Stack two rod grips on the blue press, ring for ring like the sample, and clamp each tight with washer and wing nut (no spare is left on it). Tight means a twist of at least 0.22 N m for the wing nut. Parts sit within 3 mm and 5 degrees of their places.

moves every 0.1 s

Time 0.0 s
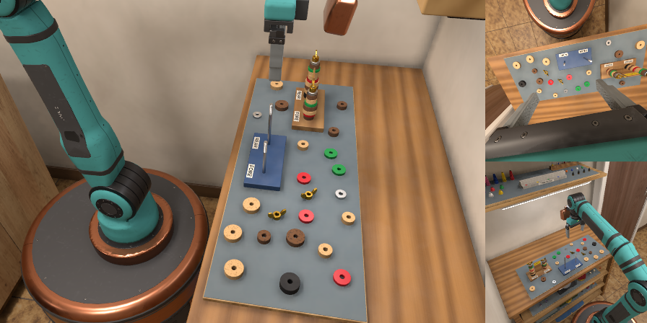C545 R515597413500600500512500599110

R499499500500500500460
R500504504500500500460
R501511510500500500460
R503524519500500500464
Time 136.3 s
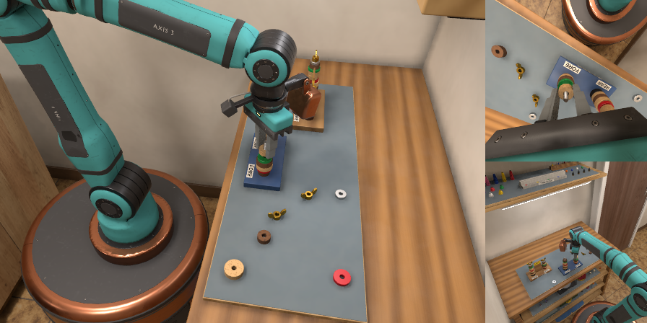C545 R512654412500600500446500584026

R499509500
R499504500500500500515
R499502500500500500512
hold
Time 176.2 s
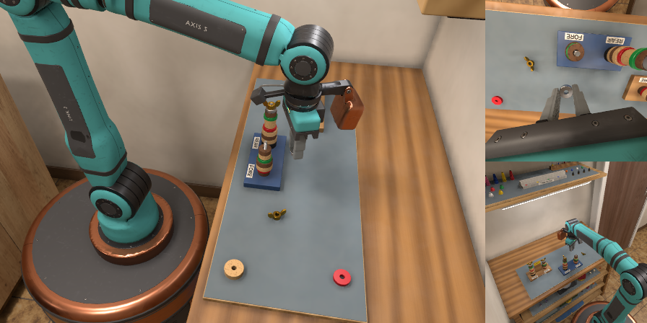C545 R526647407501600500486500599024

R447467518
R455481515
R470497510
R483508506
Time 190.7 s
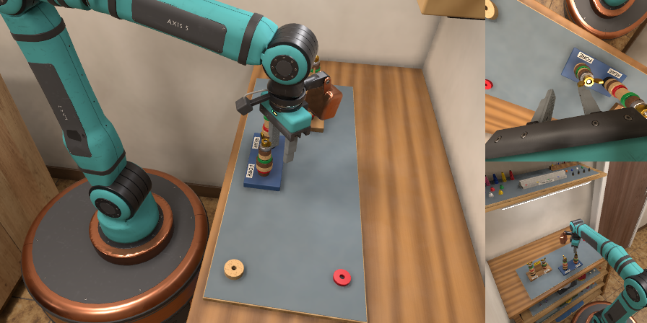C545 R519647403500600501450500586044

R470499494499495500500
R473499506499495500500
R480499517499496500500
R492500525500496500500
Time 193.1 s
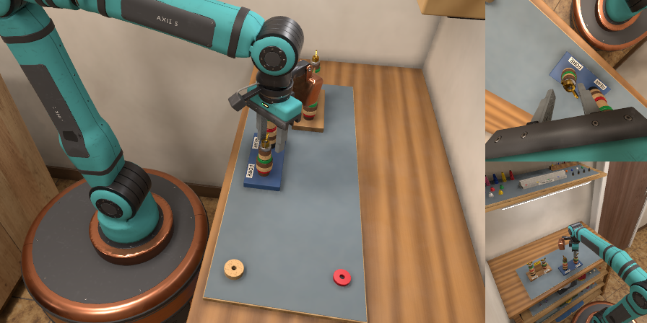C545 R514647412500600500432500574043

R490499501
hold
hold
hold
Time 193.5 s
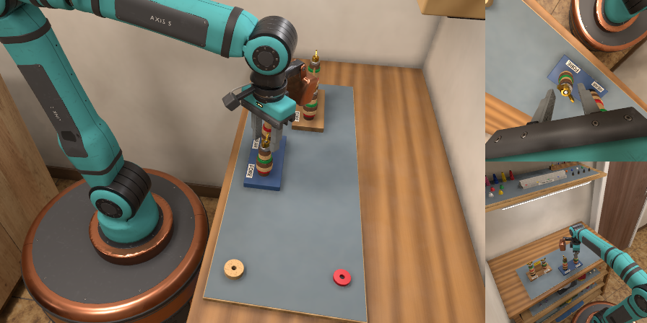C545 R512647412500600500432500574043

R499499500500500500460
R499499500500500500460
R499499500500500500460
R499499500500500500480
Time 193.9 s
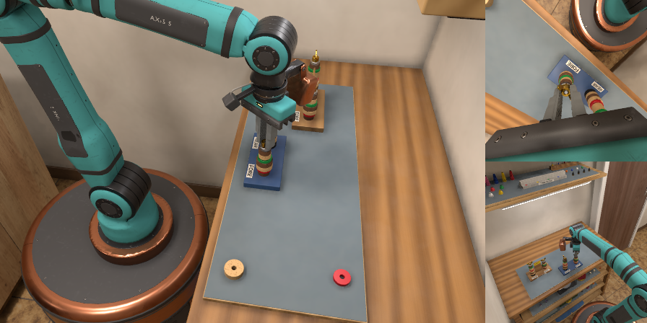C545 R512647412500600500432500574016

hold
R499499500500508500500
R499499500500519500500
R499499500500529500500
R499499500500534500500
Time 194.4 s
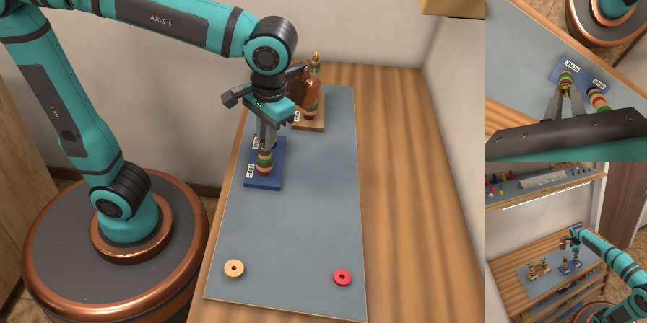C545 R512647412500600500444500583016

R499499500500536500500
R499499500500537500500
R499499500500538500500
R499499500500538500500
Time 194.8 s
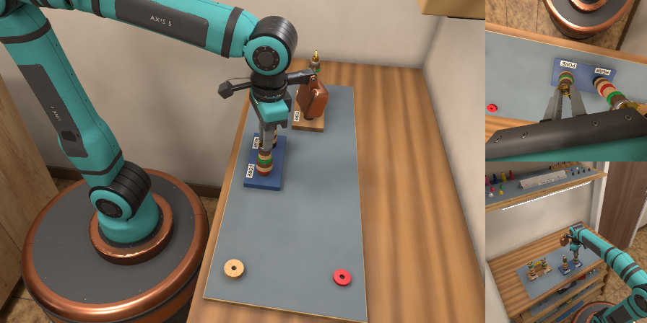C545 R512647412500600500479500598016

R499499500500538500500
R499499500500537500500
R499499500500537500500
R499499500500537500500
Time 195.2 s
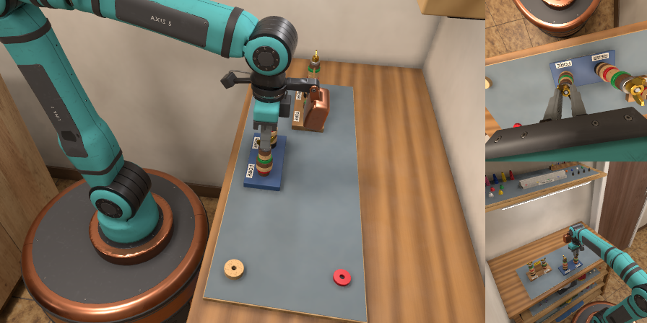C545 R512647412500600500519500598016

R499499500500537500500
R499499500500538500500
R499499500500538500500
R499499500500538500500
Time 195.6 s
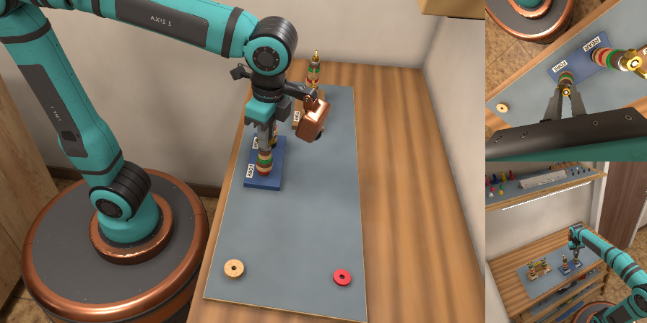C545 R512647412500600500555500583016

R499499500500533500500
R499499500500525500500
R499499500500493500500
hold
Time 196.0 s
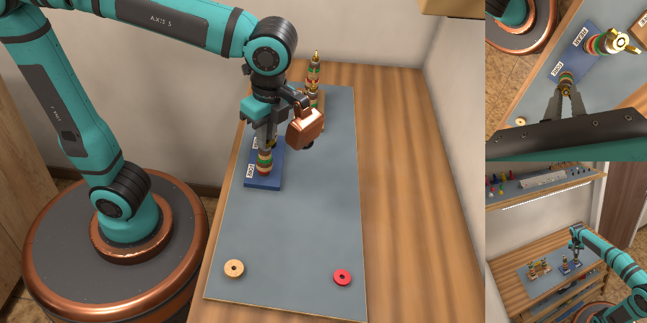C545 R512647412500600500575500566016

hold
hold
hold
R499499500500504500500
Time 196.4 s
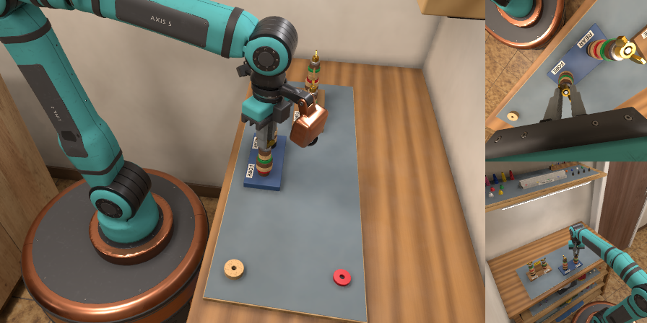C545 R512647412500600500566500575016

R499499500500509500500
R499499500500510500500
hold
hold
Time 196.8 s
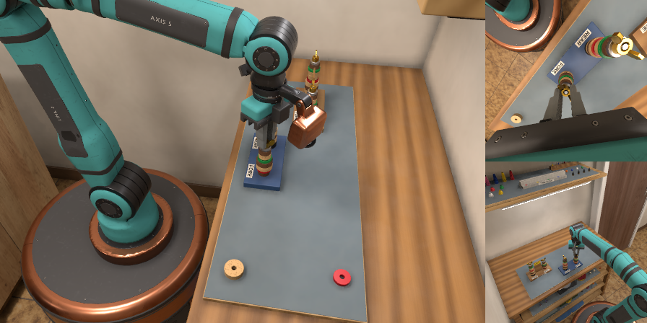C545 R512647412500600500571500570016

hold
hold
R499499500500502500528
hold
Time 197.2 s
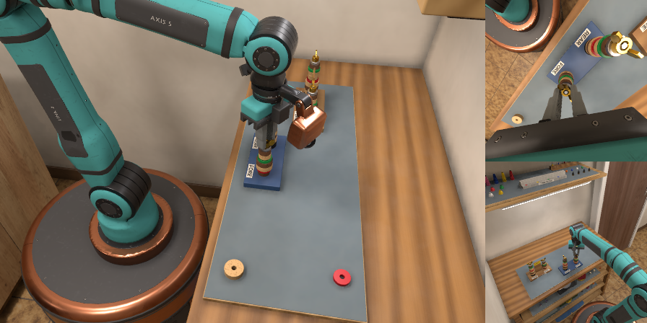C545 R512647412500600500572500569028

hold
hold
R499497500
R499489500
